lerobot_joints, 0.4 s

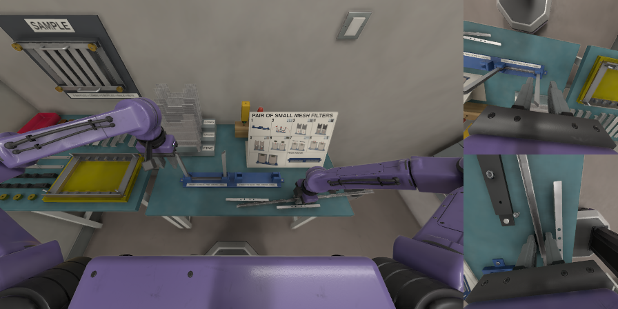R joints 115 54 19 118 -91 -45 -24, 369 -310 735, 0 0 -100, -99 -10 0, 21. L joints 114 64 73 127 -45 -107 95, 401 216 998, 0 1 -100, 0 100 1, 31. Torso joints 743. Base. Head 0 55. Camera 123 0 1448, 57 0 -82, 0 -100 0
{"right_j1.pos": 114.7, "right_j2.pos": 54.5, "right_j3.pos": 19.0, "right_j4.pos": 118.1, "right_j5.pos": -90.5, "right_j6.pos": -45.5, "right_j7.pos": -23.9, "right_grip.pos": 23, "left_j1.pos": 114.3, "left_j2.pos": 63.7, "left_j3.pos": 73.1, "left_j4.pos": 126.8, "left_j5.pos": -44.8, "left_j6.pos": -107.0, "left_j7.pos": 95.1, "left_grip.pos": 33, "t1.pos": 743.0, "forward.pos": 0.0, "left.pos": 0.0, "turn_left.pos": 0.0, "pan.pos": 0.1, "tilt.pos": 54.9}

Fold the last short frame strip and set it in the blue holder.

{"right_j1.pos": 114.6, "right_j2.pos": 54.5, "right_j3.pos": 19.0, "right_j4.pos": 118.1, "right_j5.pos": -90.8, "right_j6.pos": -45.4, "right_j7.pos": -23.8, "right_grip.pos": 0, "left_j1.pos": 114.3, "left_j2.pos": 63.7, "left_j3.pos": 73.1, "left_j4.pos": 126.8, "left_j5.pos": -44.8, "left_j6.pos": -106.9, "left_j7.pos": 95.1, "left_grip.pos": 33, "t1.pos": 743.1, "forward.pos": -0.1, "left.pos": 0.0, "turn_left.pos": 0.0, "pan.pos": 0.0, "tilt.pos": 54.9}
